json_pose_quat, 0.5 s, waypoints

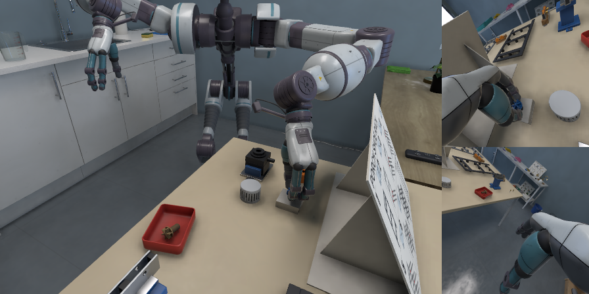R 594 -359 982, 0 0 -100, 100 0 0, 119, tips 21 -14 152, 30 130 154, 6 130 155. L 905 250 803, 0 0 -100, -97 -26 -1, 21, tips 22 -37 153, 34 -79 155, 9 -78 154. Base. Camera 1468 123 1240, -86 -9 -50, -11 99 0
{"right": {"position": [0.594, -0.359, 0.982], "rotation": [0.000, -0.707, -0.707, 0.000], "gripper": 0.119, "thumb": [0.021, -0.014, 0.152], "index": [0.030, 0.130, 0.154], "middle": [0.006, 0.130, 0.155]}, "left": {"position": [0.905, 0.250, 0.803], "rotation": [0.003, -0.794, 0.608, -0.001], "gripper": 0.021, "thumb": [0.022, -0.037, 0.153], "index": [0.034, -0.079, 0.155], "middle": [0.009, -0.078, 0.154]}, "base": [0.000, 0.000, 0.000]}

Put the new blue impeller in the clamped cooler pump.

{"right": {"position": [0.593, -0.359, 0.982]}, "left": {"gripper": 0.002, "thumb": [0.023, -0.056, 0.148], "index": [0.032, -0.069, 0.153], "middle": [0.008, -0.069, 0.152]}}
